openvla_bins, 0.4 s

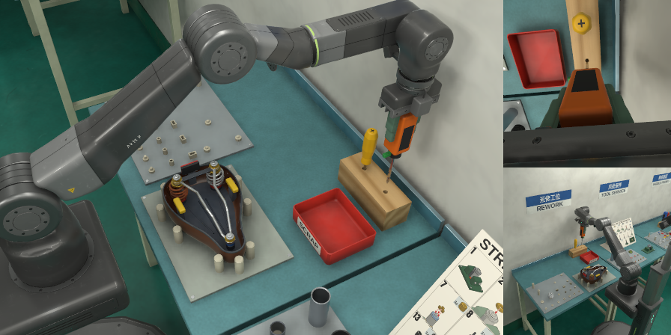R 309 -76 1115, 1 69 73, 90 -33 30, 42. Base. Camera 1002, -1 -70 -72

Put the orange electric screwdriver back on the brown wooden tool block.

128 144 143 128 128 128 74 128 128 128
